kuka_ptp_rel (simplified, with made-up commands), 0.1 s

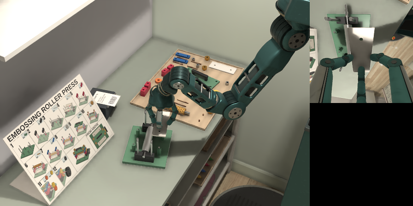R joints -41 24 112 -26 -105 -141, 427 261 162, -4 11 -99, -98 17 5, 37, tips 0 -32 152, 29 17 153, -13 8 146. Torso joints 697. Base. Camera -133 1345 1303, 36 -67 -65, -88 -48 1

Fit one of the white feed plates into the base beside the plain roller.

GRIP(22.5)
